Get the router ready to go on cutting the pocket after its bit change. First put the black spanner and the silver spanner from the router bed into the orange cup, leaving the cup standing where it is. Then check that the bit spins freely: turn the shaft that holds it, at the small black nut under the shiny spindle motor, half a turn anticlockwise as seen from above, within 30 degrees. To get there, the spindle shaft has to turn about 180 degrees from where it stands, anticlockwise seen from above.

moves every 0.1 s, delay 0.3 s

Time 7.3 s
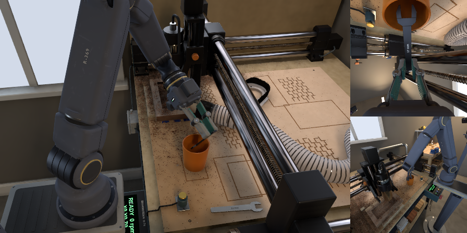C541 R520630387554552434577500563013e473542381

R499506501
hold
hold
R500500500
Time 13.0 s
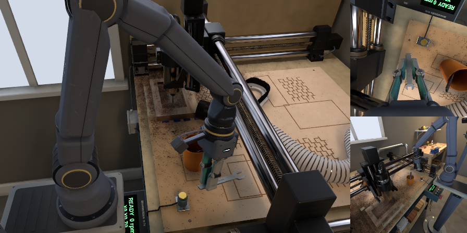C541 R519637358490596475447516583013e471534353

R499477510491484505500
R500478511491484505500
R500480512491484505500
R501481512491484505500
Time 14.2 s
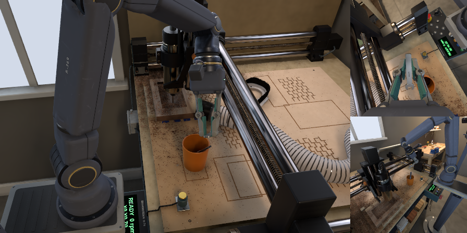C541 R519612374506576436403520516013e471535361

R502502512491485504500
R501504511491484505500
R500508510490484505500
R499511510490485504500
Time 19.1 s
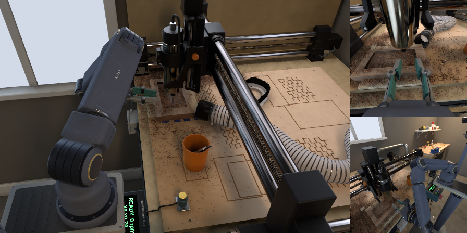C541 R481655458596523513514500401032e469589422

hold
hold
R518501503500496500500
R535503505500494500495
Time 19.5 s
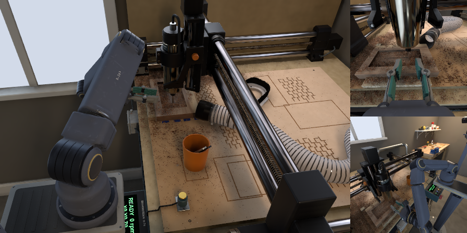C541 R481656460596523516516500401032e470590422

R537502506500495500500
R528501505500498500479e517497493
R517500504
R508500502
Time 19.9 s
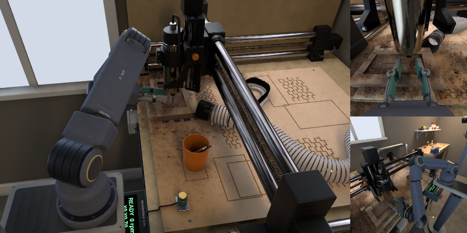C541 R492657462595522522522500403032e476587419

hold
hold
hold
hold
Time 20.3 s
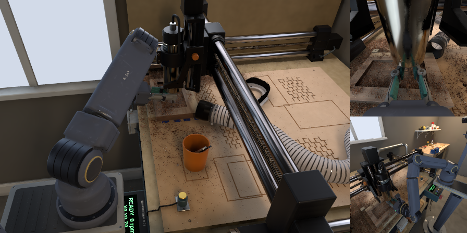C541 R497657463595522522522500403016e479587418

R499500501500500500494
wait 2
R499500500500491500500
R500500500500483500500
R500500500500481500500
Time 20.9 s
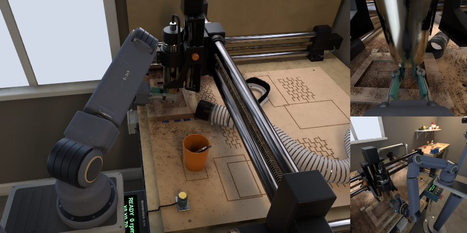C541 R497657463595522522522500402016e479587418

R500500500500481500500e511487490
R500500501500480500500e512488489
R500500501500481500510e511488489
R500500501500481500507
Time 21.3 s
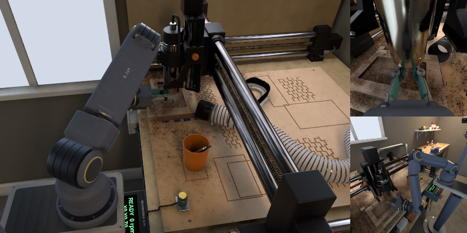C541 R497657463589522540541500409016e481582416

R500500501500482500512
R500500501499489500500
hold
hold
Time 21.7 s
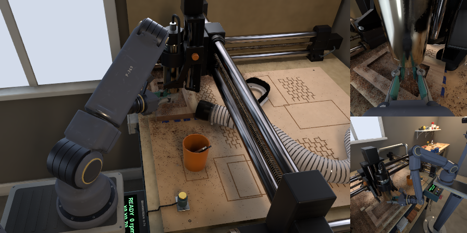C541 R497657462573522565567500426017e486577411

R500500500500502500500
R500500500500509500500
R500500500500515500500
R500500500500518500500
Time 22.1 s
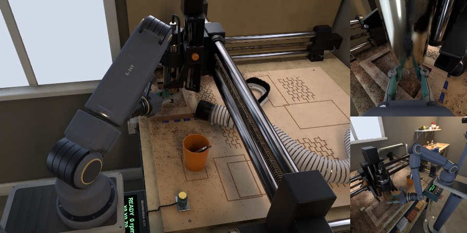C541 R497657463566522572574500432028e487576409

R499500500500519500500
R499500500500520500500e492513510
R499500500500519500500e494515509
R500500500500519500500
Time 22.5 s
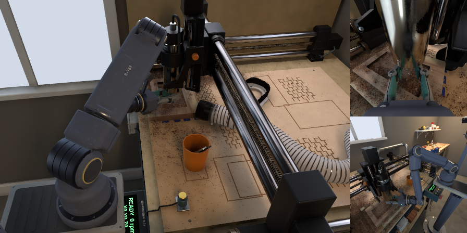C541 R497657463578523558560500420028e484578413

R500500501500519500500
R500500501500519500500
R500500500500519500495
R500500500500518500500
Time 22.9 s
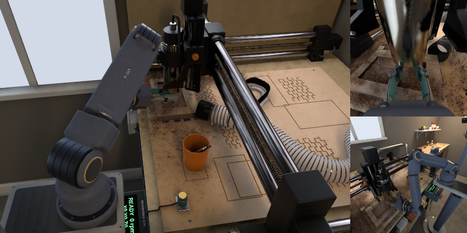C541 R497657463593523529530500405028e479585418

R500500501500517500483
R500500501501512500500
R500500500500506500500
R500500500500502500500
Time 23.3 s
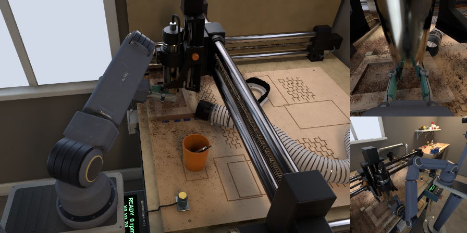C541 R497657463597523505505500400028e476590421

hold
R500500500500500499492
hold
hold
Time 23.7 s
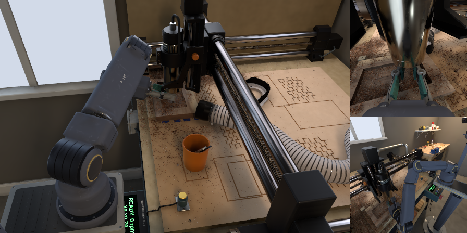C541 R497657463597523493493500400017e474593422

R500500500500492500500e507494496
R500500500500484500500e511487493
R500500500500482500500
R500500500500483500500
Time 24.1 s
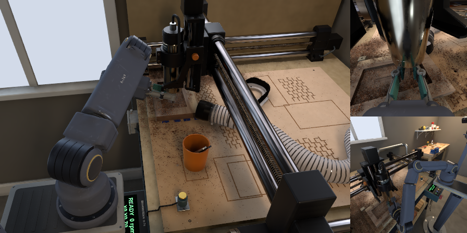C541 R497657463597522494494500400017e475593421

R500500500500483500500
R500500500500483500500
R500500500500483500500
R500500501500483500500e510489491
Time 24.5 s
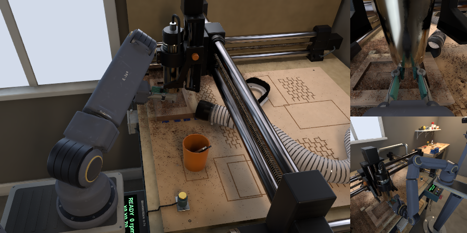C541 R497657463595522522522500402017e479586418

R500500501500483500500e511489490
R500500501499483500500e510489490
R500500501499483500500
R500500501500483500510
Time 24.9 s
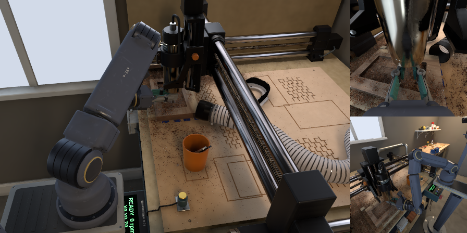C541 R497657462586522546548500412017e483580414

R500499501500483500506
R500500501500484500511
R500500501500490500500
hold
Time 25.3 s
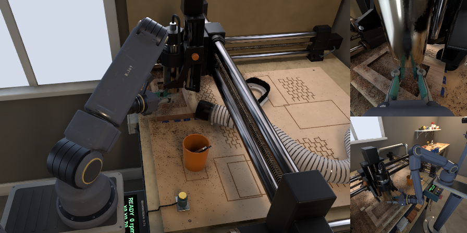C541 R497657462570522568569500428017e487576410

hold
R500500500
hold
R500500500500501500500
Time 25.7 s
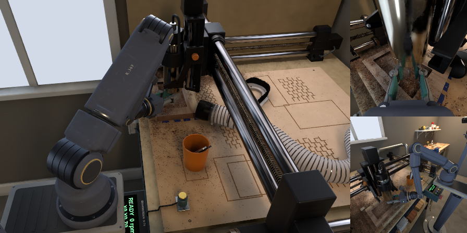C541 R497657462561522576578500437023e488575408

R500500501500507500500
R500500501500514500500
R500499500500518500500
R500499500500519500500
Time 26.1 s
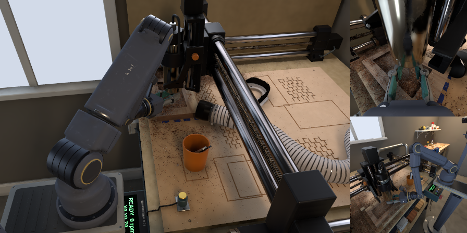C541 R497657462562522575577500436028e488575408

R500500501500518500500
R500500501500518500500e494513509
R500500500500518500500
R499500500500518500500
